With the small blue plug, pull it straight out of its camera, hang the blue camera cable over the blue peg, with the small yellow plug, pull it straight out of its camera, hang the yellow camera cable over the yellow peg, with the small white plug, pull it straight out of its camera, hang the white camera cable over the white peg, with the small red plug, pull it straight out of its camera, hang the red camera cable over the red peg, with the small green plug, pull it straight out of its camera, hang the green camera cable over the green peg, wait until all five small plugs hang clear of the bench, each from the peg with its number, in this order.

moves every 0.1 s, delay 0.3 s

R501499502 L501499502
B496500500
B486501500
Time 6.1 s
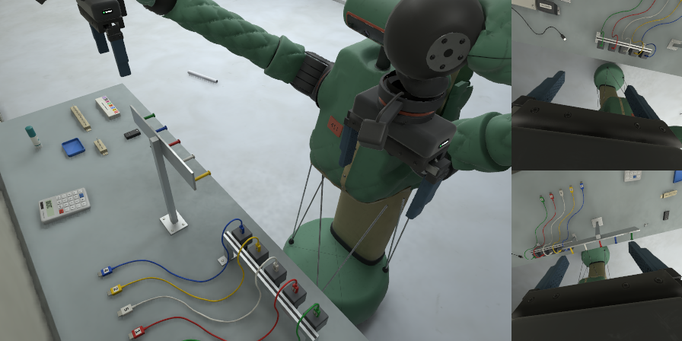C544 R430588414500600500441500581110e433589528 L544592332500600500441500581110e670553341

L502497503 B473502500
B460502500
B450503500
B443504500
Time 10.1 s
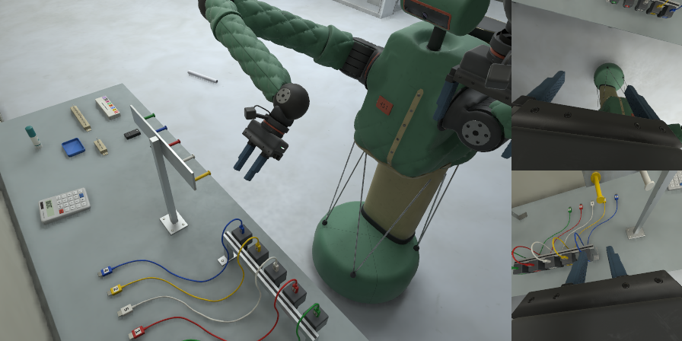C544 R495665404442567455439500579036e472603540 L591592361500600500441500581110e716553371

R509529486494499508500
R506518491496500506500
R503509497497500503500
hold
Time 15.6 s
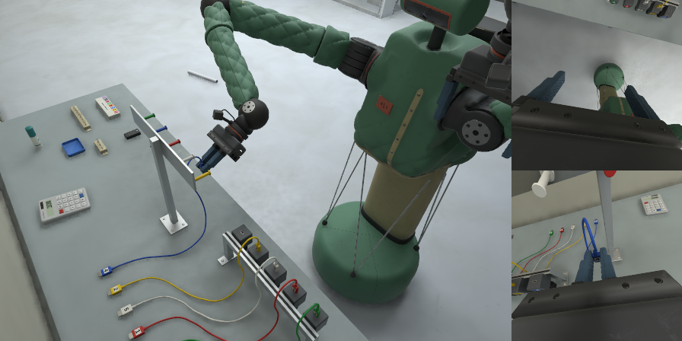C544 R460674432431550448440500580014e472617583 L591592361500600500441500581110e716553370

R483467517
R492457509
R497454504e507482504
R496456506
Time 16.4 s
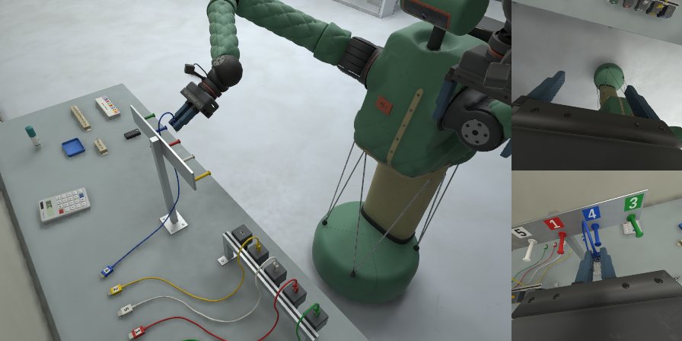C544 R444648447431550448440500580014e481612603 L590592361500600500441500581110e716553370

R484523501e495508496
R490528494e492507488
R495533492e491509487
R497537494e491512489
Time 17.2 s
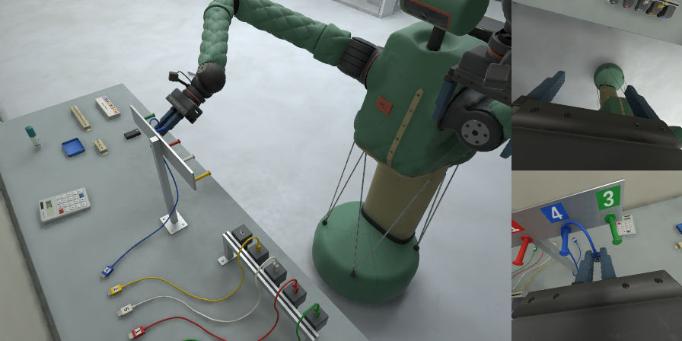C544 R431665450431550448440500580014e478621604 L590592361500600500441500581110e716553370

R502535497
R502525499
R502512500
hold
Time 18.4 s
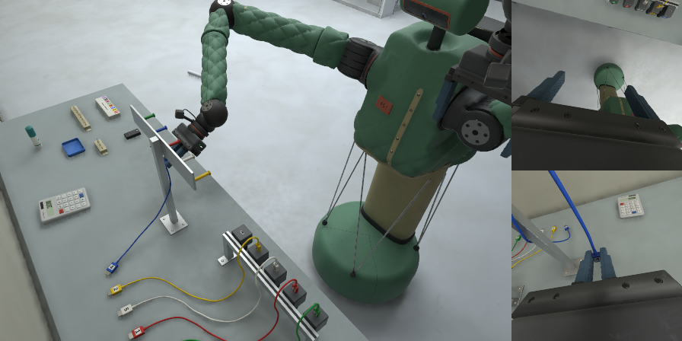C544 R432690448431550448440500580014e474630599 L590592362500600500441500581110e716553370

hold
hold
hold
R501498501
hold
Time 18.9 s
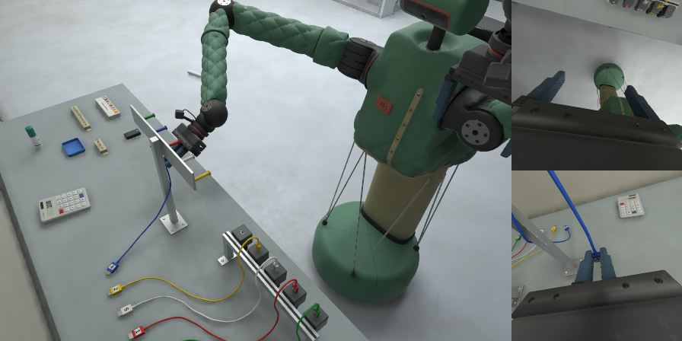C544 R432690448431550448440500580026e474630599 L590592362500600500441500581110e716553370

R502498501
R511496507
R522494515
R534492521e508499519
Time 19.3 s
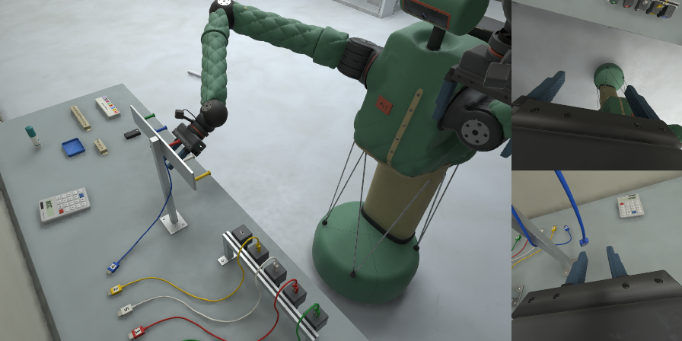C544 R432690449431550448440500580036e474630599 L590592362500600500441500581110e716553370

R543491520500499500500
R546492502
R543495478
R539498461e480487447
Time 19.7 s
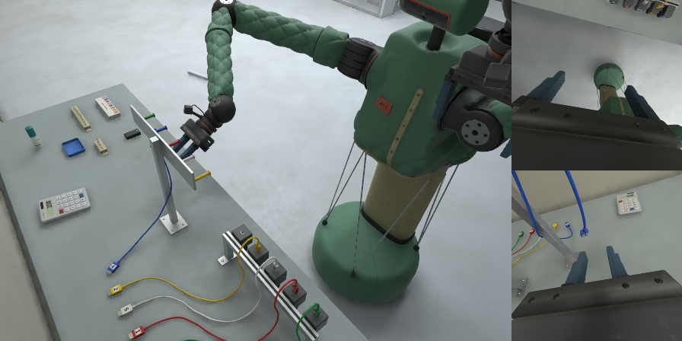C544 R443688455431550448440500580036e478630608 L590592362500600500441500581110e716554370

R536499455e480486439
R536498455e483487436
R536498456e486490433
R535497457e489492433
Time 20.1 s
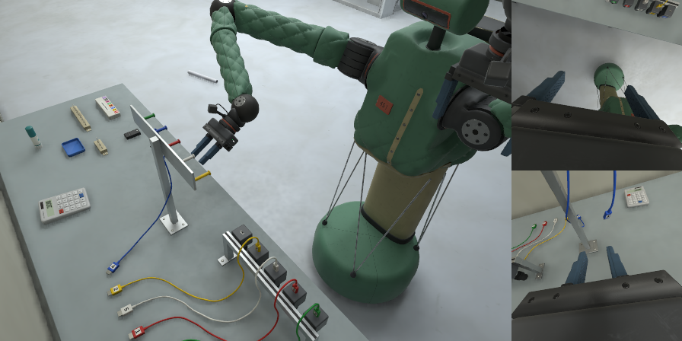C544 R460687445431550447439500579036e472626590 L590592361500600500441500581110e716553370

R535497456e491495434
R535499455e495495431
R534499456
R535498456
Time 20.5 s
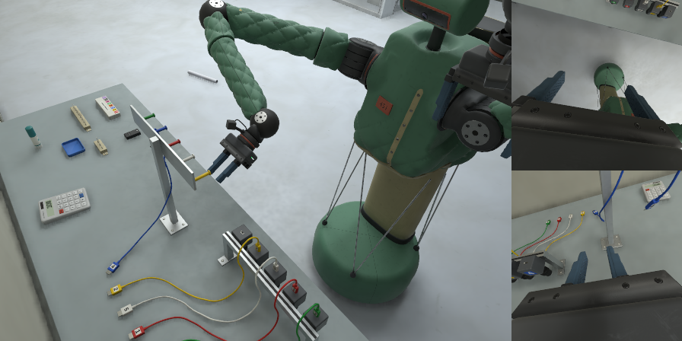C544 R475686426431550448439500579036e467622563 L590592361500600500441500581110e716553371

R534498456
R533498458
R534498457e511499437
R533498458
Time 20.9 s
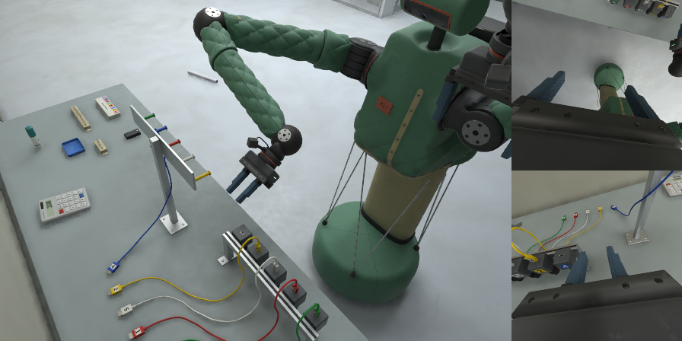C544 R490686406431550448439500579036e468620535 L590592361500600500441500581110e716553370

R531498461
R525498469
R518498479
R509498490
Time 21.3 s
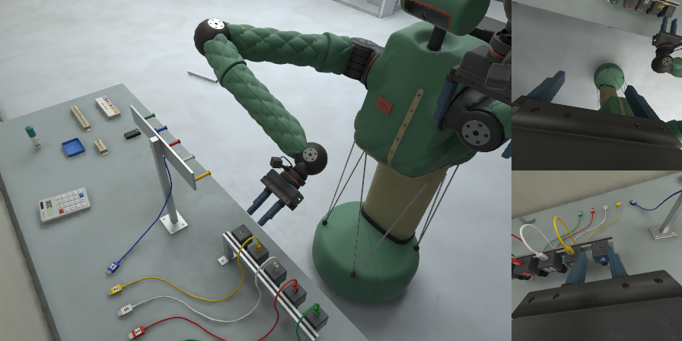C544 R505686387431550448439500579036e473619510 L591592361500600500441500581110e716553371

hold
hold
hold
R492504495
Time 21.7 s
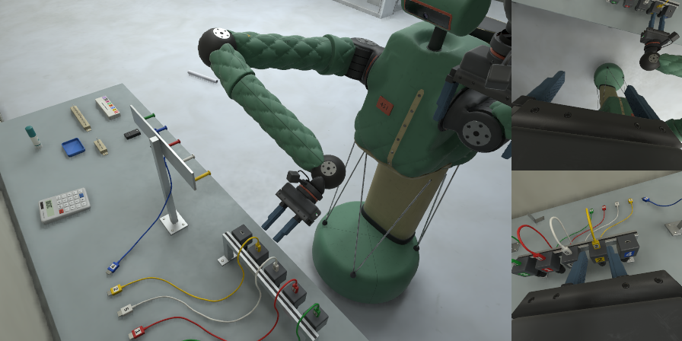C544 R511686379431550448439500579036e476619503 L591592361500600500441500581110e716553371

R484509489500500501500
R481511488
R483510490
R488506494499500500500
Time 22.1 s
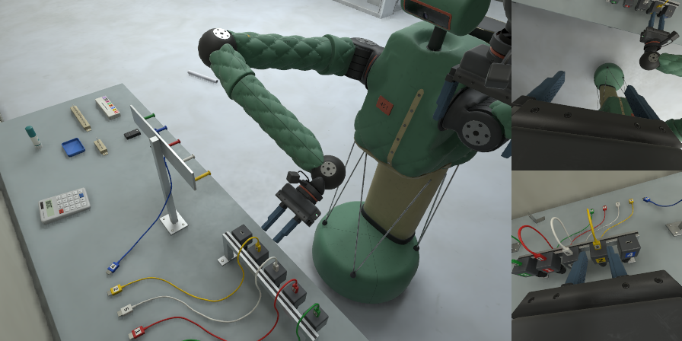C544 R509688377431550447439500579036e475621502 L591592361500600500441500581110e716553371

R495501498
R499499500
hold
hold
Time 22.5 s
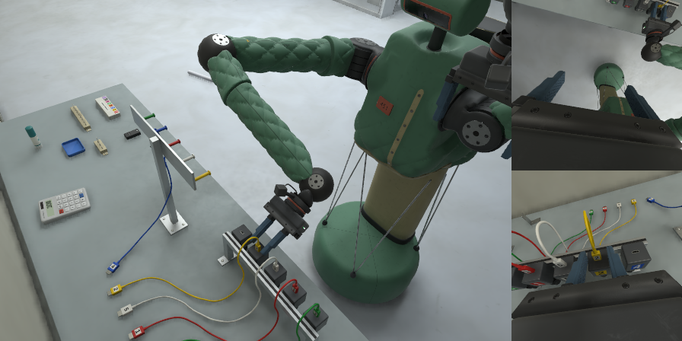C544 R503692373431550447439500579036e475624502 L590592361500600500441500581110e716553371

R500499501500500500472
hold
R501498502
hold
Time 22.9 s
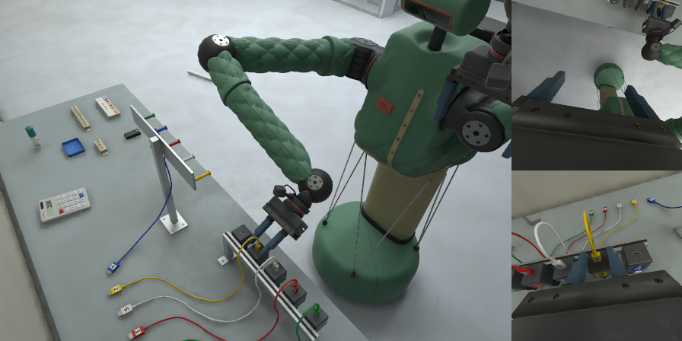C544 R502692373431549447439500579036e475624501 L591592361500600500441500581110e716553371

hold
R501496502
R501493502
R501489502
R501484503
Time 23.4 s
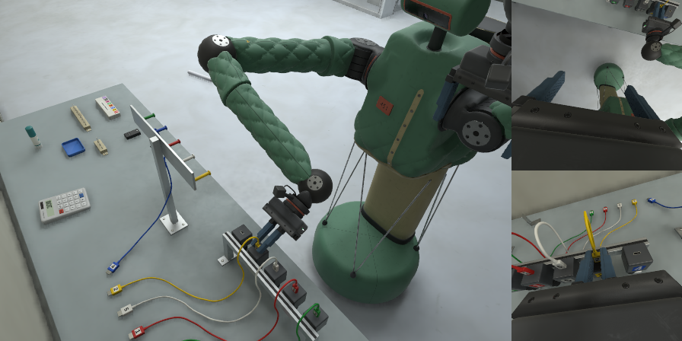C544 R502692372431549447439500579014e475624501 L591592361500600500441500581110e716553371

R501480503
R500483502
R499489501
hold
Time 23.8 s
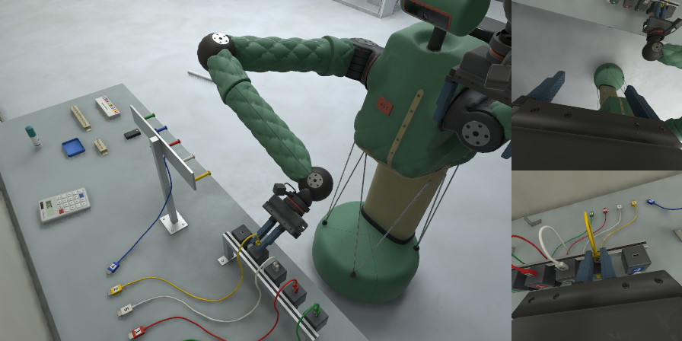C544 R503688373431549447439500579014e475621503 L591592361500600500441500581110e716553371

hold
hold
hold
hold
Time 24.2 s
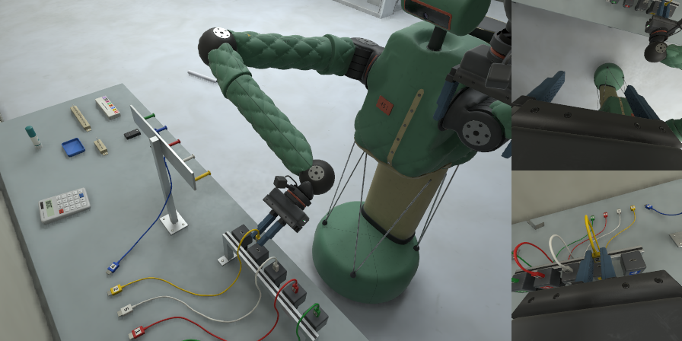C544 R502684373431550447439500579014e475619503 L590592361500600500441500581110e716553371

R501498502
hold
hold
hold
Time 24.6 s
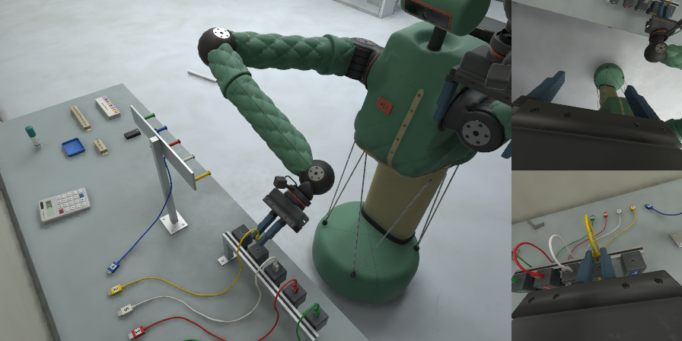C544 R503684373431550447439500579014e475619503 L591592361500600500441500581110e716553371

R494490511
R486481522
R480474531
R477471535
R476468537500501499500
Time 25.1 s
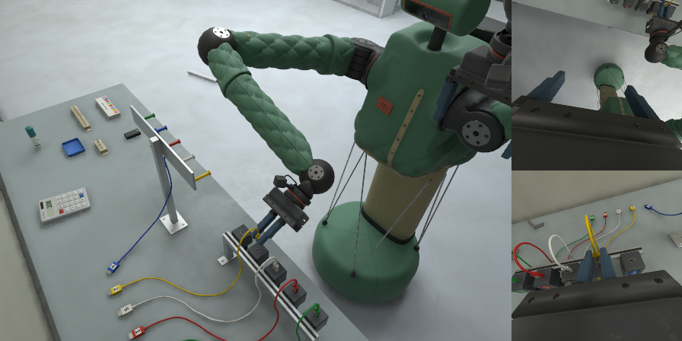C544 R500682376431549448439500580014e474617509 L590592361500600500441500581110e716553371

R477468535
R482465527
R485461521e502483530
R489458516e504481524
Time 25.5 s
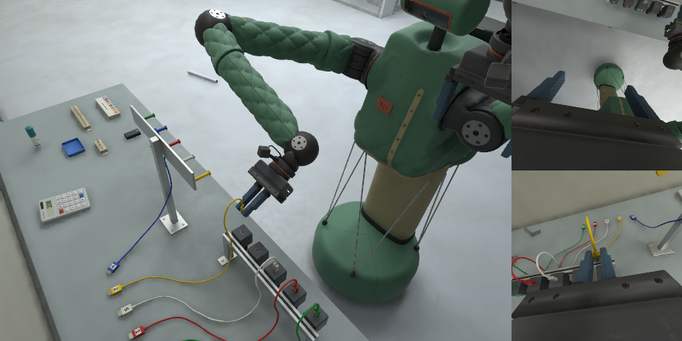C544 R491669390431550448440500580014e471611529 L590592362500600500441500581110e716553371

R490459513
R485468515
R479478520
R474486524
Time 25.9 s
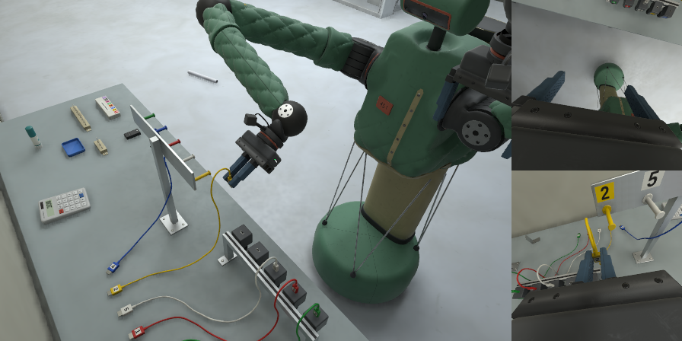C544 R484653398431550448440500580014e472603542 L591592361500600500441500581110e716553370

R473493523
R476506514
R481518504e496512503
R487525497
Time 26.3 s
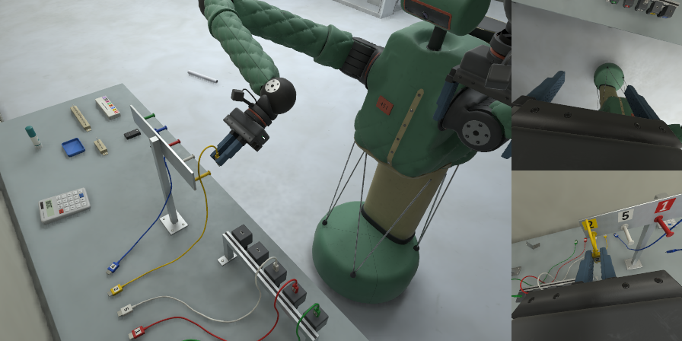C544 R475645406431550448440500580014e472604555 L590592361500600500441500581110e716553371

R491528494
R494533494
R497537496
R500542498
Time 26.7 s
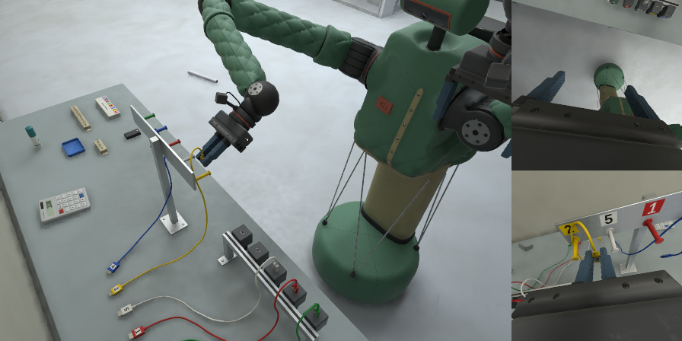C544 R467653407431550448440500580014e470609555 L591592361500600500441500581110e716553370

R501544498e493525487
R501546498e494525485
R501544498e494525487
R501533499e495521491
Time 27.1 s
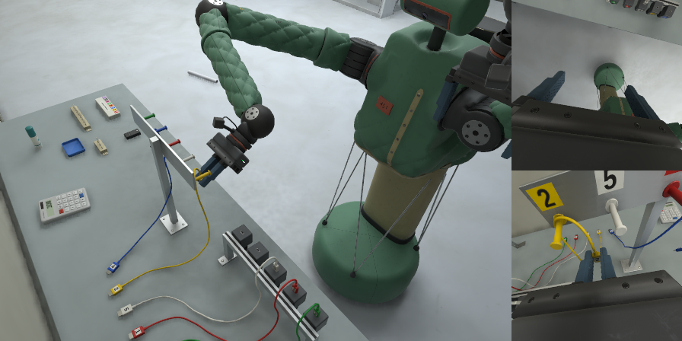C544 R466671405431550448440500580014e467618551 L590592361500600500441500581110e716553371

R501523500e497516491
R501511501
R501503501
hold
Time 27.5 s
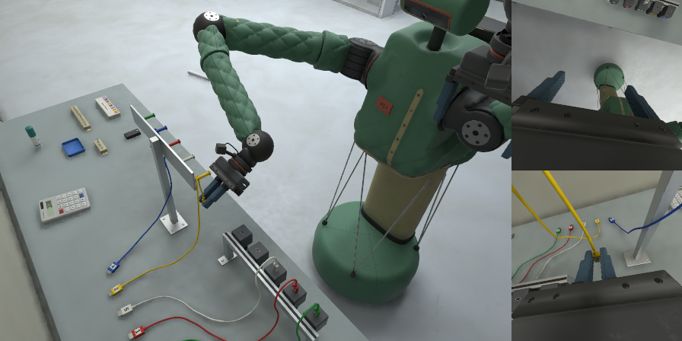C544 R466688404431550448440500580014e465626547 L590592361500600500441500581110e716553370

hold
hold
hold
hold
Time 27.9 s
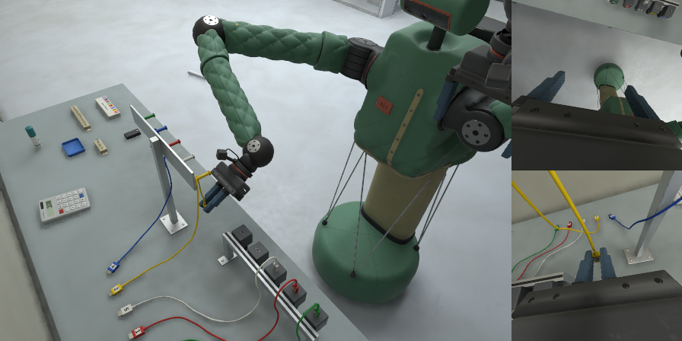C544 R466690403431550448440500580014e465627547 L591592361500600500441500581110e716553370

hold
hold
R500499501
R500499501500500500522
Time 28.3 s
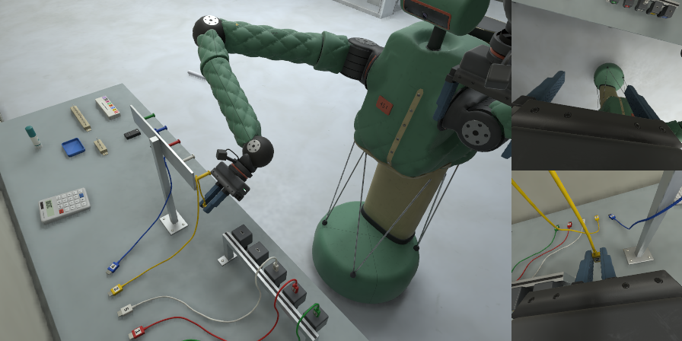C544 R466690403431550448440500580014e465627547 L591592361500600500441500581110e716553370

hold
hold
hold
R504497504
R513495511
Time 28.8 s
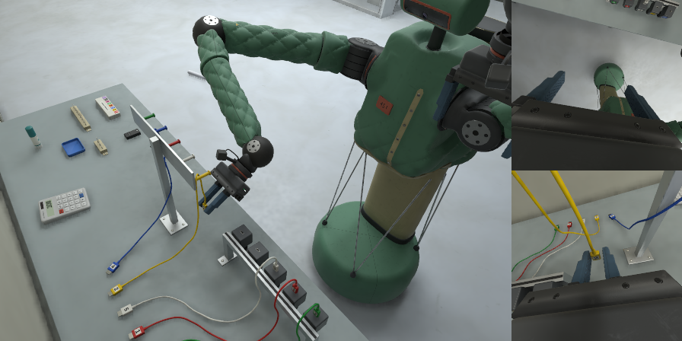C544 R466690403431550448440500580036e465627547 L591592361500600500441500581110e716553370

R525493519
R536492524
R542491517500499500500e501494497
R543493496e502494472
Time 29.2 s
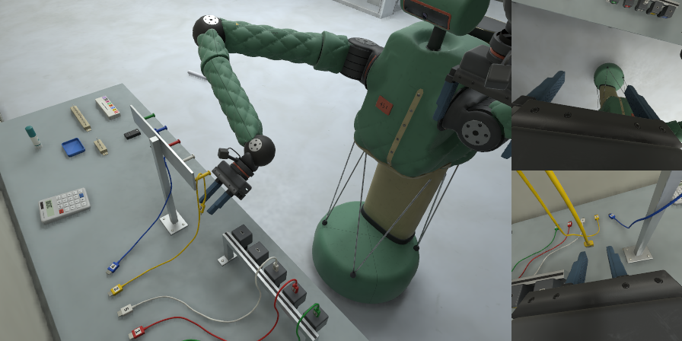C544 R470689406431550448440500580036e465626549 L590592361500600500441500581110e716553370

R542496475e503497450
R537498462e505499441
R534498457e509500437
R534497457
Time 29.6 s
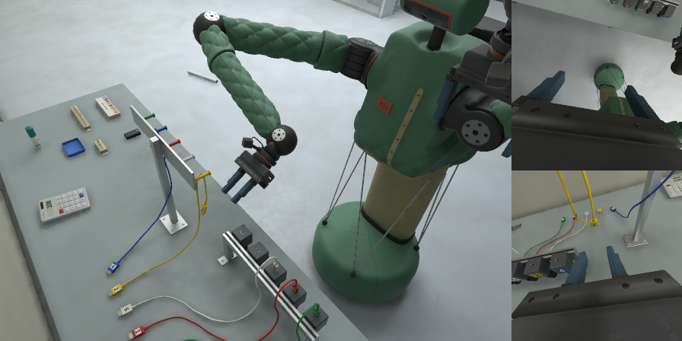C544 R488686409432550447439500579036e466624540 L591592362500600500441500581110e716553370

R534497459
R534497459
R533497458
R531498460
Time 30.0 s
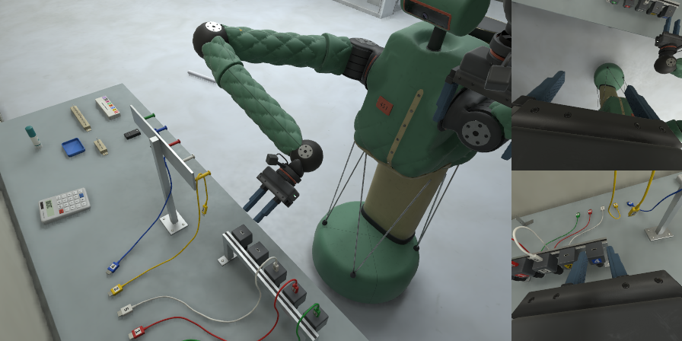C544 R503686390431550448439500579036e471623514 L590592361500600500441500581110e716553371

R527498465
R521498474
R514498483499500500500
hold
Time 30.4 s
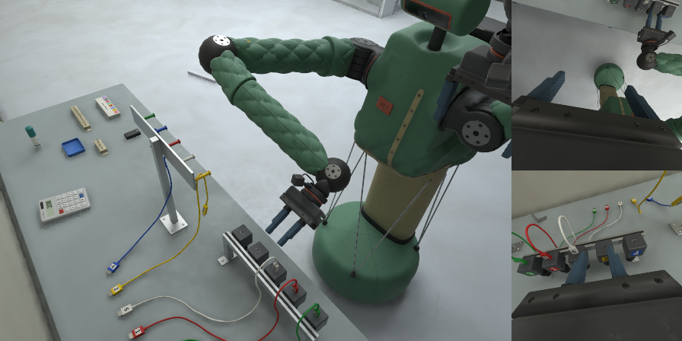C544 R517686372431550448439500579036e479624493 L591592361500600500441500581110e716553371

R502498500
hold
hold
R492505495
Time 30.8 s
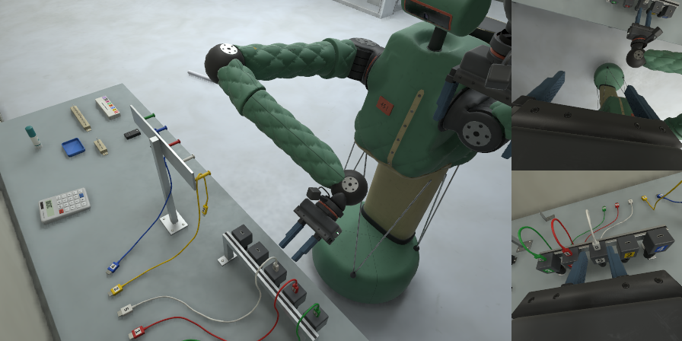C544 R521686365431550448440500580036e481624487 L591592361500600500441500581110e716553371

R484511489
R481513487
R484510488500500501500
R490505493
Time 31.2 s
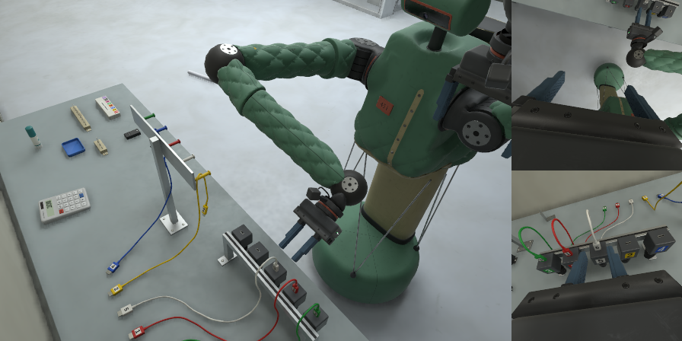C544 R519687363431550447439500579036e481626487 L591592361500600500441500581110e716553371

R496501498500500500500
hold
hold
R500499501500500500472
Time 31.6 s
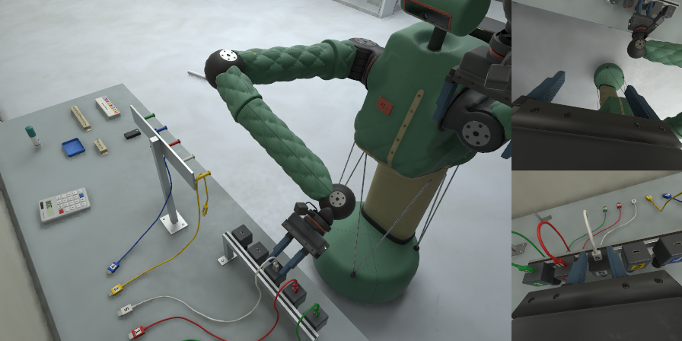C544 R513692359431550448440500580036e481628486 L590592361500600500441500581110e716553371

hold
hold
hold
hold
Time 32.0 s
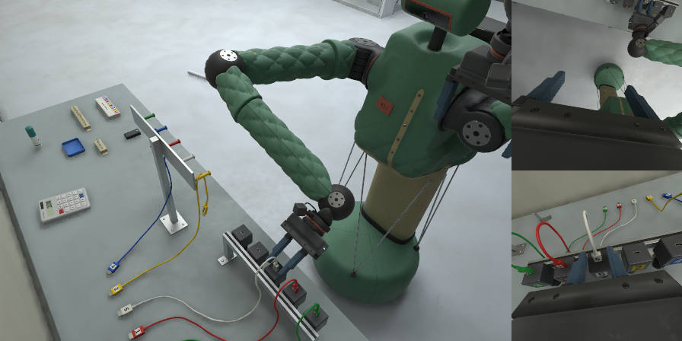C544 R513692358431550448440500580036e481628486 L591592361500600500441500581110e716553371

hold
R501498502
R501496502
R501493502
R501489502
R501485502
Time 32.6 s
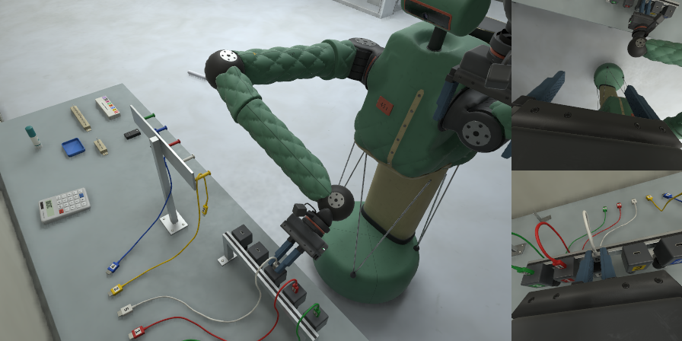C544 R513692358431550448440500580014e481628486 L591592361500600500441500581110e716553371

R501481502
R500482502
R500489501
hold
